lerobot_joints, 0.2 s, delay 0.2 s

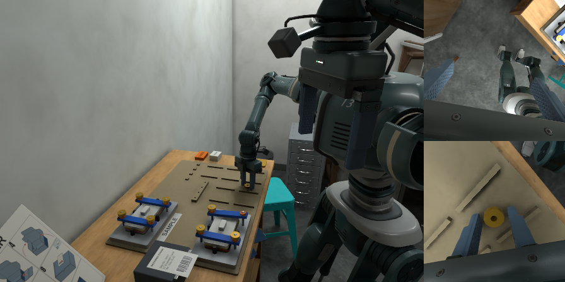R joints 55 88 -100 131 -124 58 24, 237 -345 25, 0 1 -100, -48 88 1, 38. L joints 151 60 -111 104 -52 115 -133, 331 301 495, 0 0 -100, 0 -100 0, 110. Torso joints 465. Base. Camera 549 628 649, -16 -91 -39, -98 18 -3
{"right_j1.pos": 54.6, "right_j2.pos": 87.6, "right_j3.pos": -99.7, "right_j4.pos": 130.9, "right_j5.pos": -123.9, "right_j6.pos": 58.4, "right_j7.pos": 24.2, "right_grip.pos": 34, "left_j1.pos": 151.3, "left_j2.pos": 60.0, "left_j3.pos": -110.5, "left_j4.pos": 104.5, "left_j5.pos": -52.0, "left_j6.pos": 114.5, "left_j7.pos": -132.5, "left_grip.pos": 100, "t1.pos": 465.0, "forward.pos": 0.0, "left.pos": 0.0, "turn_left.pos": 0.0}

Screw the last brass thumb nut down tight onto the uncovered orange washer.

{"right_j1.pos": 54.2, "right_j2.pos": 87.1, "right_j3.pos": -100.0, "right_j4.pos": 130.2, "right_j5.pos": -124.4, "right_j6.pos": 57.8, "right_j7.pos": 24.5, "right_grip.pos": 34, "left_j1.pos": 151.2, "left_j2.pos": 59.9, "left_j3.pos": -110.5, "left_j4.pos": 104.4, "left_j5.pos": -52.0, "left_j6.pos": 114.5, "left_j7.pos": -132.5, "left_grip.pos": 100, "t1.pos": 465.0, "forward.pos": -0.1, "left.pos": 0.0, "turn_left.pos": 0.0}
